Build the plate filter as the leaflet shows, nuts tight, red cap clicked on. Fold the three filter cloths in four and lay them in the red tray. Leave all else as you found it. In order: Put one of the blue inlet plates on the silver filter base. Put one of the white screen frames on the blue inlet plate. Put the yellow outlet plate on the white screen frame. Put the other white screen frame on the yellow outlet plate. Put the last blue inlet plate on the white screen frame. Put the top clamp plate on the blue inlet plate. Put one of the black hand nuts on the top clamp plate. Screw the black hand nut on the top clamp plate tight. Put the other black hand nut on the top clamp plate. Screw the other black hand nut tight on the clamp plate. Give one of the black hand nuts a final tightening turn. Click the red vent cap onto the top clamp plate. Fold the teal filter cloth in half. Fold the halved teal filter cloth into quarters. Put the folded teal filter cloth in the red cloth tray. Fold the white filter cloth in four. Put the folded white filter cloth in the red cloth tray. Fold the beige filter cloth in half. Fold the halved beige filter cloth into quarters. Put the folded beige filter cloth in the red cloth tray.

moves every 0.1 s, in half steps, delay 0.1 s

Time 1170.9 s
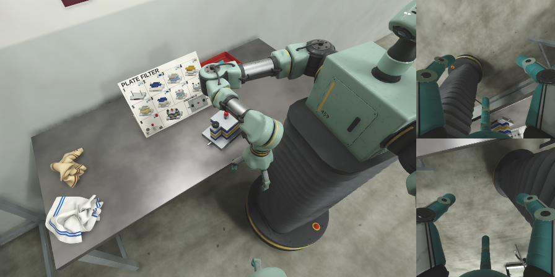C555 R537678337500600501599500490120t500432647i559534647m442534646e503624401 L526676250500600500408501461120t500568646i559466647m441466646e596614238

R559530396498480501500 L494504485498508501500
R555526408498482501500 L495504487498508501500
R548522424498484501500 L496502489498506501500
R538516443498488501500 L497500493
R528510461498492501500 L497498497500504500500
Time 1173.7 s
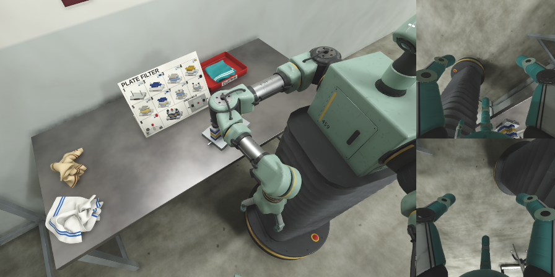C555 R540685306500600500600500494120t500432647i559534647m442534646e510628369 L507678241500600500402500478120t500568646i559466647m441466646e575614225

B529541454
B532544450
B535547447
B537550443
B539553440
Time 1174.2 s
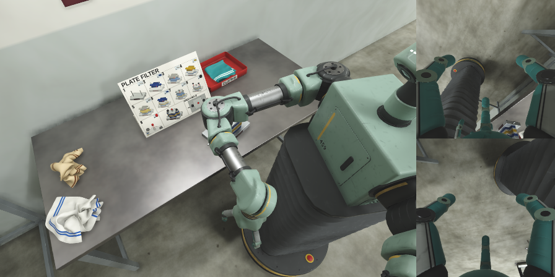C555 R521685295500600500597500476120t500432647i559534647m442534646e504628363 L478678236500600500400500496120t500568646i559466647m441466646e543614209

B541556437
B544559435
B545560432
B546561430
B547563428
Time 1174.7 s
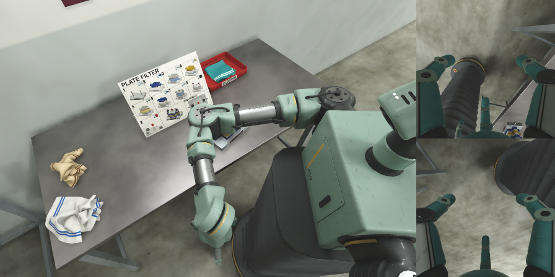C555 R495685285500600500589500455120t500432647i559534647m442534646e494628356 L439678238500600500402500519120t500568646i559466647m441466646e497614197

B548564427
B549565427
B549564427
B549565426
B549564426
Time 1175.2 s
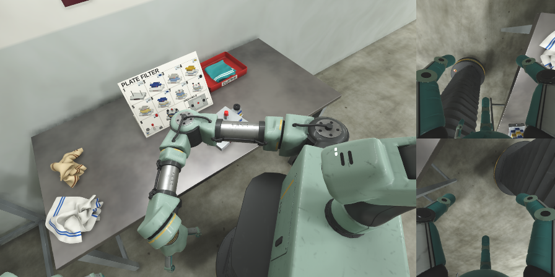C555 R465685282500600500575500434120t500432647i559534647m442534646e481628351 L399678251500600500410500543120t500568646i559466647m441466646e444614197

B548564427
B548563429
B546562430
B545560432
B543558434
